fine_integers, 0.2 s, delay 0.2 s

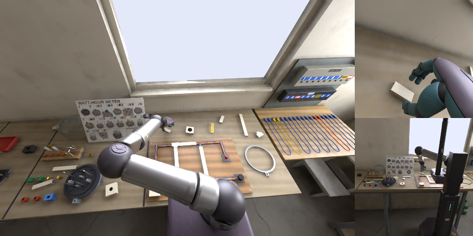R 564 191 902, 0 0 -100, 85 -53 -1, 43, tips 15 18 124, 24 75 126, 7 76 125, -10 40 66, -21 39 59. Base. Head -4 51. Camera 18 152 1673, 63 -5 -77, -7 -100 0
56355,19065,90200,-27391,-15263,17,4277,1527,1764,12392,2391,7528,12559,666,7553,12494,-972,3990,6578,-2136,3869,5944,0,0,0,-698,8839

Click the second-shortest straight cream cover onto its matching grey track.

56685,19197,89649,-27637,-15022,57,4287,1514,1778,12392,2387,7523,12561,664,7547,12498,-973,3999,6507,-2113,3871,5947,5,0,0,-699,8839
